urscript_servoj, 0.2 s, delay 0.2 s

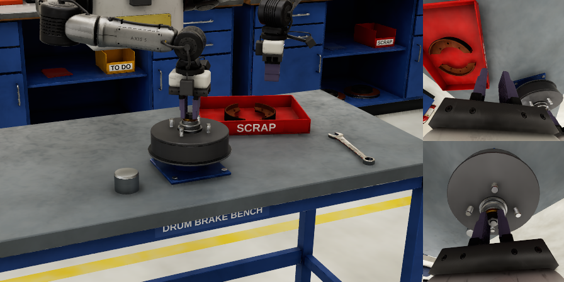R joints 91 16 -96 75 92 -84 93, 600 -42 151, 0 0 -100, 55 83 0, 18. L joints 118 46 -126 110 103 -70 114, 492 248 188, 0 0 -100, 84 -54 0, 25. Torso joints 314. Base. Camera 2049 -641 682, -85 39 -36, 41 91 1
servoj([1.5819, 0.2742, -1.6730, 1.3157, 1.6073, -1.4744, 1.6240]) # right
rq_move(206) # right
servoj([2.0532, 0.8064, -2.1906, 1.9280, 1.8019, -1.2237, 1.9818]) # left
rq_move(187) # left
set_torso([0.314])
set_base([0.000, 0.000, 0.0000])

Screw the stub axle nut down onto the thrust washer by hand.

servoj([1.5961, 0.2730, -1.6935, 1.3178, 1.6220, -1.4620, 2.4956]) # right
rq_move(255) # right
servoj([2.0640, 0.8029, -2.2019, 1.9282, 1.8093, -1.2178, 1.9790]) # left
set_torso([0.313])
set_base([0.000, 0.000, -0.0002])
